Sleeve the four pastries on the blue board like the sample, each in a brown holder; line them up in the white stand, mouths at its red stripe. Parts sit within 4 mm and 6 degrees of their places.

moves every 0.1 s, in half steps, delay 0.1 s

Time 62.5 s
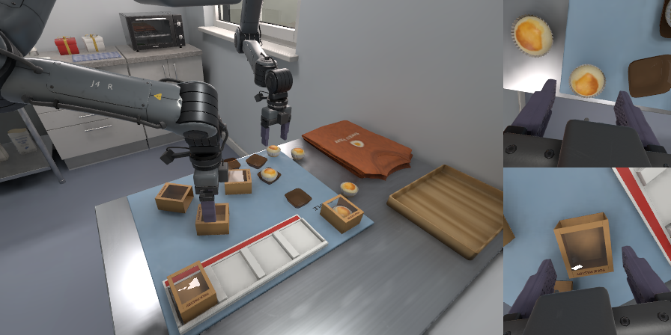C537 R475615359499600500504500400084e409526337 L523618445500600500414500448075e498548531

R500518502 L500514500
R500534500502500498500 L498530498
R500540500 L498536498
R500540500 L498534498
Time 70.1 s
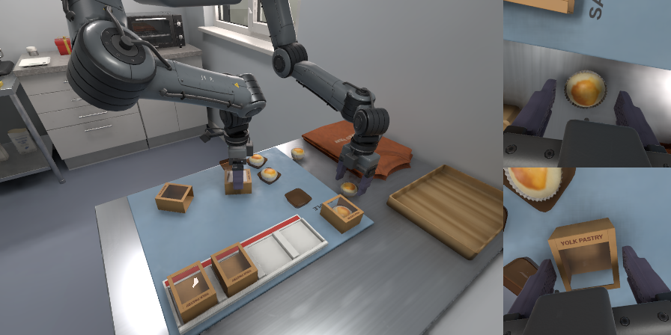C537 R490625398500600500507500400084e450527341 L578629395500600501449499586075e533553468

R500512500 L500512498
hold
hold
hold
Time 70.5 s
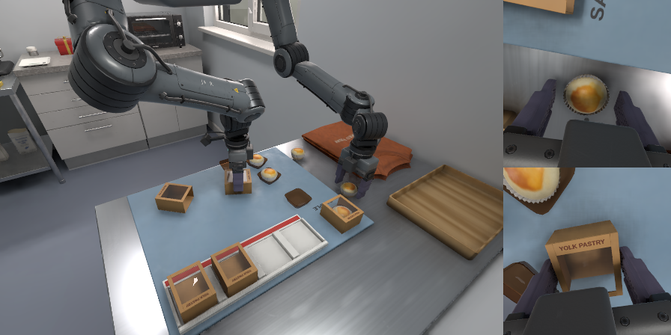C537 R490627398500600500507500400069e449528342 L578631394500600500449500586062e534553468

hold
hold
R500500500500500500497
hold
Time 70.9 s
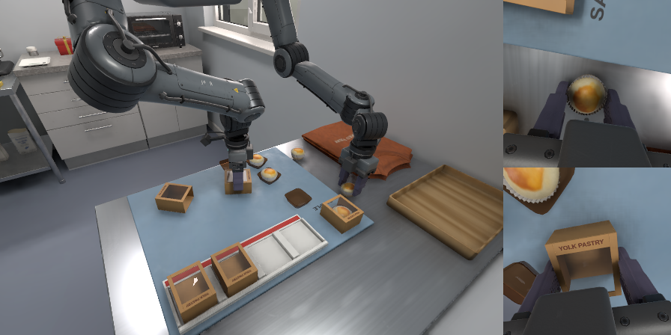C537 R490627398500600500507500400068e449528342 L578631394500600500449500586045e534553468

hold
R500476500 L500478500500500500497
R501450494500502500500 L498454500
R512440471500514500500e500468476 L492434495
R519444442500528500500e491462467 L475428492
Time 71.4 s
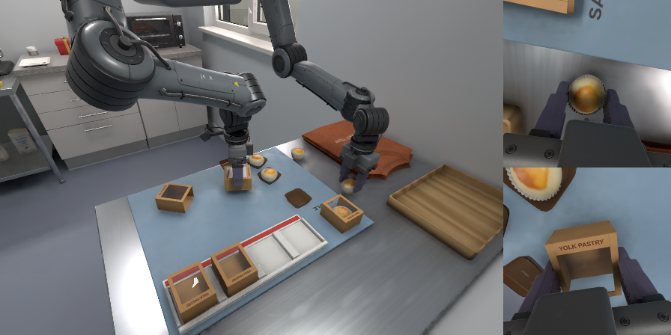C537 R491620397500600500505500400068e449524339 L578625394500600499449500586045e531554468

R527464413500542500500 L442450481502498500500
R531488395500552502500 L411480473
R535498389500556500500 L395498467500498500500
R537498389498558500500 L395504467500496500500
